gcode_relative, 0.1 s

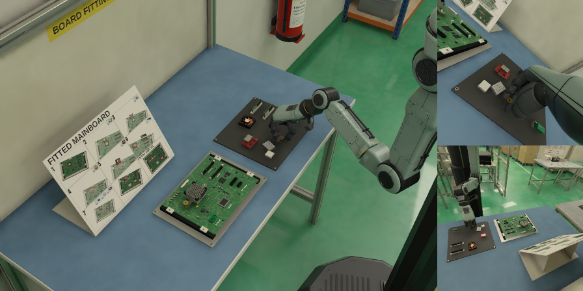R 437 -287 33, 1 -1 -100, 94 -33 1, 8, tips 20 42 149, 31 68 151, 8 70 150, -13 48 74. Camera 454 1084 1387, 11 -69 -72, -99 -16 1

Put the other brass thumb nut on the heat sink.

G91 G1 X10.4 Y12.2 Z10.5 A-1.9 B-2.7 C0.0 S0.0
M100 (ring) 0.0 1.1 -1.8
